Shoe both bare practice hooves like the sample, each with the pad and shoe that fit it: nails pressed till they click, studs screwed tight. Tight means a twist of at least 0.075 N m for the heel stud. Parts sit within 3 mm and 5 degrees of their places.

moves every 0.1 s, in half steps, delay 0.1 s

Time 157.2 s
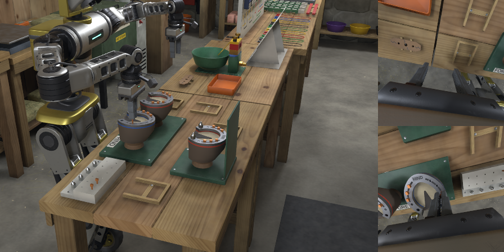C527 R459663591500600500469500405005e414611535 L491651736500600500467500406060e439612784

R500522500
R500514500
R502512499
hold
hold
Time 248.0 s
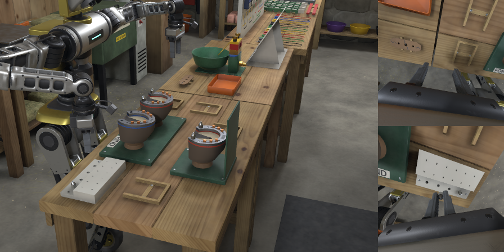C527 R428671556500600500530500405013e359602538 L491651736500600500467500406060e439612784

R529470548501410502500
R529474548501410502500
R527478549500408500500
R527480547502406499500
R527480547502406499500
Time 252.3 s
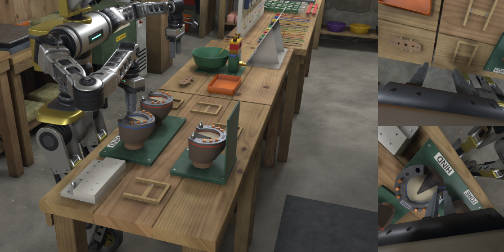C527 R455665615500600500448500585013e434622547 L491651736500600500466500406060e439612784

R500504500500614500500
R500504500500616500500
R500504500500616500500
R501504502500614500500e500502500
R501504502500614500500e501486497
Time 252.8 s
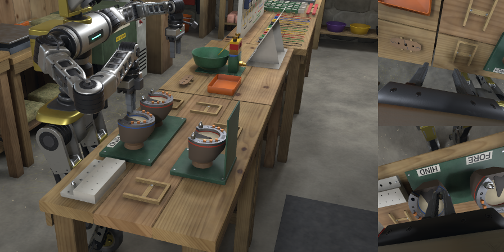C527 R455665614500600500551500586013e434623547 L491651736500600500466500406060e439612784

R501504502500616500500e500484496
R500504500500616500500
R500504500500616500500
R500504500500616500500
R500504500500616500500e500502500
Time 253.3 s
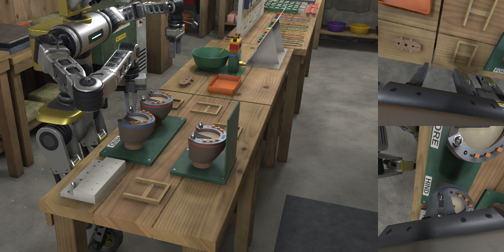C527 R454665615500600500600500505013e434622547 L491651736500600500466500406060e439612784

R500504500500614500500
R500504500500614500500
R500504500500616500500
R500504500500616500500
R502504499500616500500e501498502
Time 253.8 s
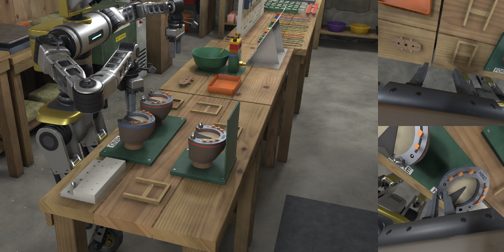C527 R454665615500600500541500409013e434624547 L491651736500600500467500406060e439612784

R502504499500614500500e501482497
R502504499500614500500
R502504499500616500500
R502504499500616500500
R502504499500616500500e500500500
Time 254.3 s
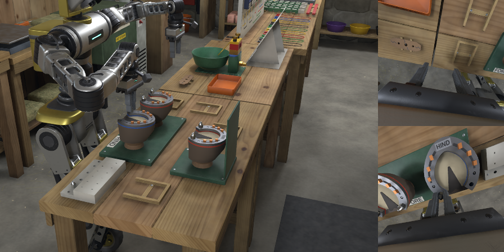C527 R454665615500600500439500421013e434623547 L491651736500600500466500406060e439612784

R502504499500612500500
R502504499500596500500
R502502499500574500500
R500498500500542500500
R500494500500516500500
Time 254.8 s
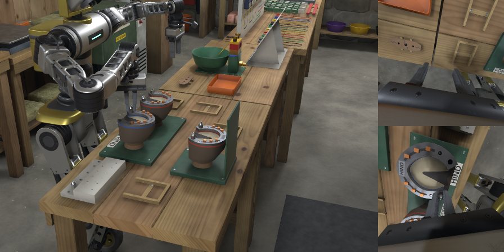C527 R454665615500600500400500491013e434623547 L491651736500600500466500406060e439612784

hold
hold
R500494500500500500510
hold
hold
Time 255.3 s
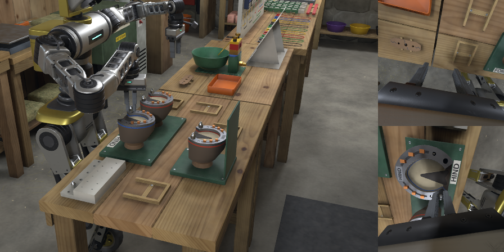C527 R454665615500600500400500498018e434623547 L491651736500600500467500406060e439612784

hold
R502502499500494500500
R500504500500464500500
R500506500500432500500
R500504500500408500500
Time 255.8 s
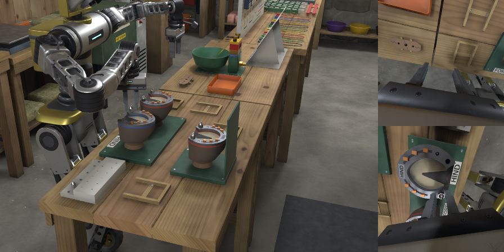C527 R455664615500600500402500479023e434623547 L491651736500600500466500406060e439612784

R499502498500394500500
R499500498500388500500
R500500500500386500500
R501500502500386500500
R500500500500386500500e501486497
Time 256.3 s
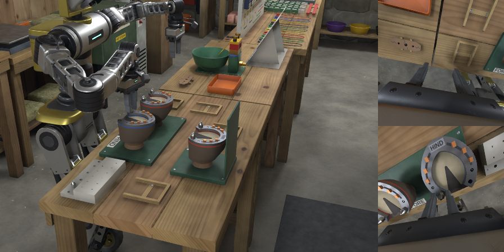C527 R455665615500600500468500405023e434622547 L491651736500600500467500406060e439612784

R500500500500388500500
R500500500502388499500
R500500500500386500500
R500500500500386500500
R500500500500386500500
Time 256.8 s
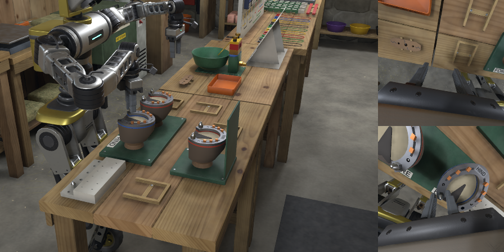C527 R455665615500600500569500427023e434620546 L491651736500600500467500406060e439612784

R500500500500386500500
R500500500500386500500
R500500500500386500500
R500500500500388500500e499490498
R500500500500388500500
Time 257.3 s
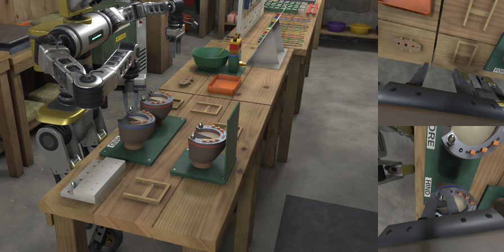C527 R454665615500600500596500527023e434619546 L491651736500600500467500406060e439612784

R500500500500386500500
R500500500500386500500
R500500500500386500500
R500500500500386500500
R500500500500386500500
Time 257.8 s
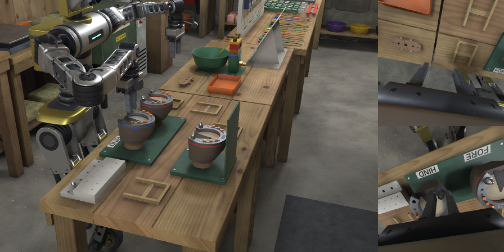C527 R455665615500600500531500595023e434618546 L491651736500600500466500406060e439612784

R500500500500386500500
R500500500500388500500e500492500
R500500500500390500500
R500500500500406500500
R500500500498428501500
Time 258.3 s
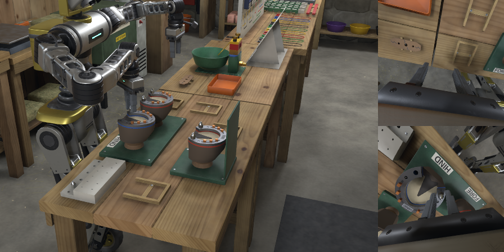C527 R455665615500600501431500572023e434617546 L491651736500600500467500406060e439611784

R500500500500460500500
R500500500500486500477
hold
hold
hold
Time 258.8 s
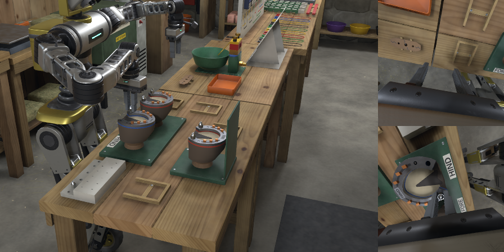C527 R454665615500600500410500544015e434616546 L491651736500600500467500406060e439611784

R500500500500506500500
R500500500500536500500
R500500500500568500500
R500500500500592500500
R500500500500608500500e499498498
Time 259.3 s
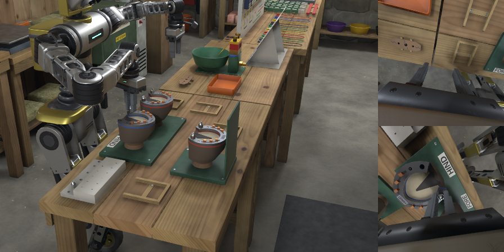C527 R454665615500600500432500573015e434617546 L491651736500600500467500406060e439611784

R500500500500612500500
R500500500500614500500
R500500500500614500500
R500500500500614500500
R500500500500614500500
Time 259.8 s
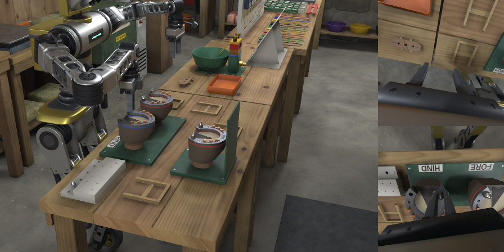C527 R454665615500600500522500598015e434618546 L491651736500600500467500406060e439611784

R500500500500614500500e499500498
R500500500500612500500
R500500500500612500500
R500500500500614500500
R500500500500614500500
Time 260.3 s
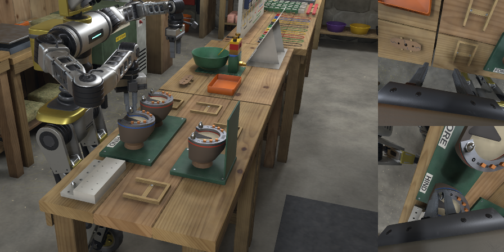C527 R454665615500600500599500516015e434619546 L491651736500600500467500406060e439611784

R500500500500614500500
R500500500500614500500e500502500
R500500500500614500500
R500500500500614500500
R500500500500614500500
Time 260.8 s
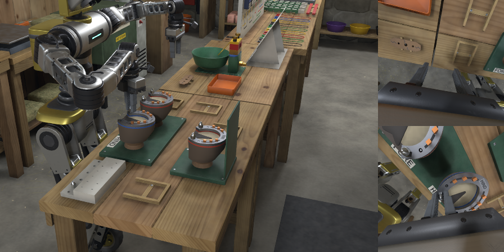C527 R454665615500600500568500426015e434620546 L491651736500600500467500406060e439611784

R500500500500614500500e500502500
R500500500500614500500
R500500500500614500500
R500500500500614500500
R500500500500612500500
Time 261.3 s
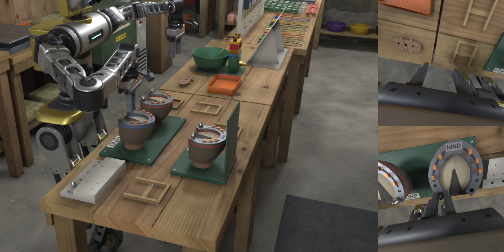C527 R454665615500600500466500406015e434622547 L491651736500600500467500406060e439612784

R500500500500612500500e500502500
R500500500500610500500
R500500500500596500500
R500500500500574500500
R500500500500540500500
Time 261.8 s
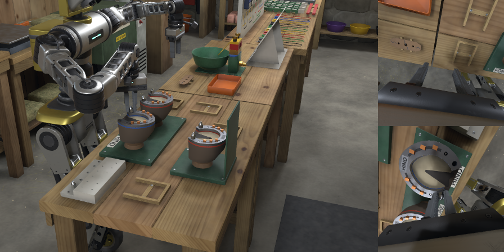C527 R454665615500600500401500487015e434624547 L491651736500600500467500406060e439612784

R500500500500512500500
R500500500500502500500
hold
R500500500500500500510
R500500500500500500508
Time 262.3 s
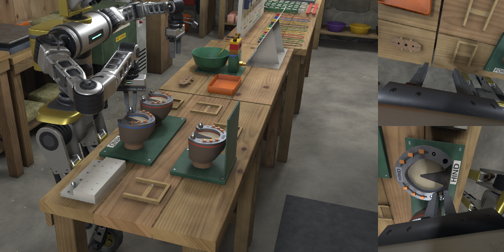C527 R454665615500600500400500498015e434624547 L491651736500600500466500406060e439612784

hold
hold
R500500500500494500500
R500500500500466500500
R500500500500432500500
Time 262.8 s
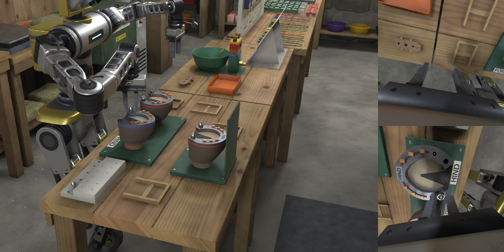C527 R454665615500600500400500493023e434624547 L491651736500600500466500406060e439612784

R500500500500408500500
R500500500500394500500e501488497
R500500500500390500500
R500500500500388500500
R500500500500388500500
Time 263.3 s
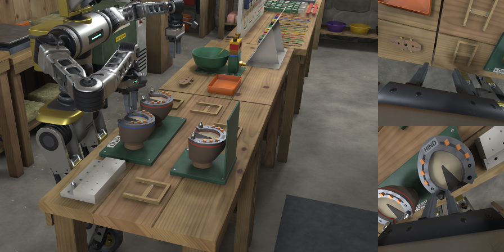C527 R454665615500600500456500410023e434622547 L491651736500600500467500406060e439612784

R500500500500388500500
R500500500500388500500
R500500500500388500500
R500500500500388500500
R500500500500388500500e501486497
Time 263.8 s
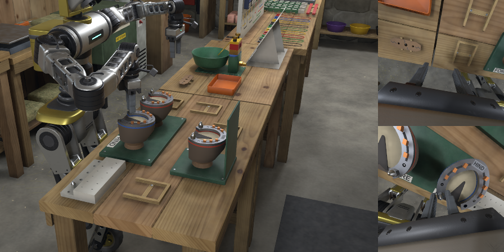C527 R454665615500600500549500413023e434621547 L491651736500600500467500406060e439612784

R500500500500388500500
R500500500500388500500
R500500500500388500500
R500500500500388500500
R500500500500388500500
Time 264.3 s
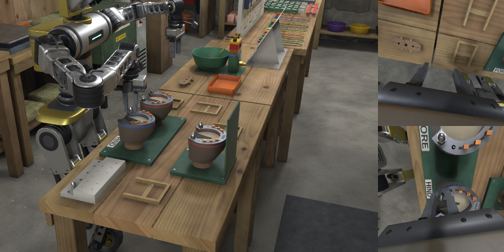C527 R454665615500600500600500501023e434619546 L491651736500600500467500406060e439612784

R500500500500388500500
R500500500500388500500
R500500500500388500500
R500500500500388500500
R500500500498388501500e501492497
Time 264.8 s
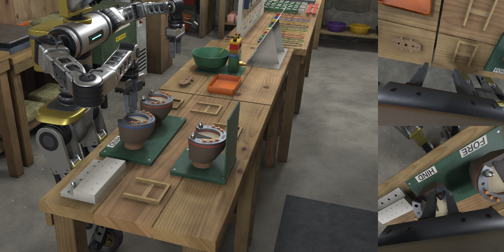C527 R454665615501600500547500589023e434619546 L491651736500600500466500406060e439612784

R500500500498388501500
R500500500500386500500
R500500500500386500500
R500500500500392500500
R500500500500408500500
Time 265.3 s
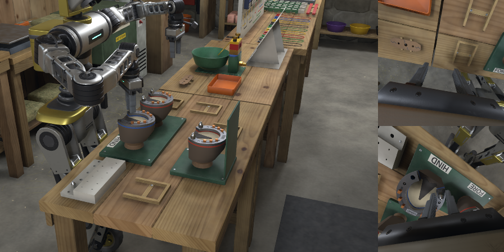C527 R454665615500600500444500583023e434617546 L491651736500600500466500406060e439612784

R500500500500428500500
R500500500500460500500
R500500500500488500477
hold
hold
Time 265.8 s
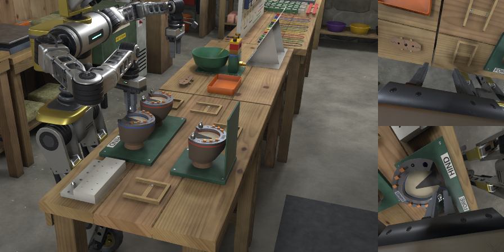C527 R454665615500600500414500551013e434617546 L491651736500600500467500406060e439612784

hold
R500500500500506500500
R500500500500534500500e500496500
R500500500500566500500
R500500500500592500500
R500500500500606500500
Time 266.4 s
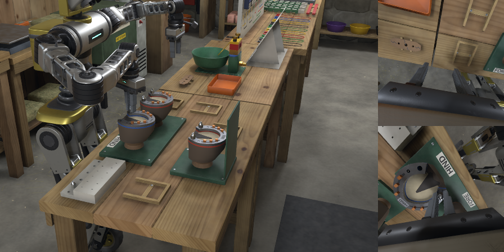C527 R454665615500600500430500572013e434617546 L491651736500600500467500406060e439611784

R500500500500610500500e499502498
R500500500500612500500
R500500500500612500500
R500500500500612500500
R500500500500612500500e502498499
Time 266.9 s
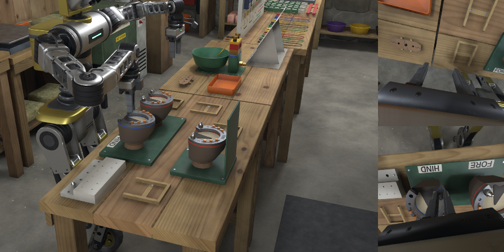C527 R454665615500600500527500596013e434618546 L491651736500600500466500406060e439611784

R500500500500612500500
R500500500500614500500
R500500500500614500500
R500500500500612500500
R500500500500612500500
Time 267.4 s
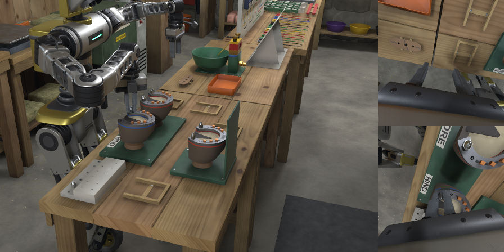C527 R454665615500600500599500511013e434619546 L491651736500600500467500406060e439612784

R500500500500612500500
R500500500500612500500
R500500500500612500500
R500500500500612500500
R500500500500612500500
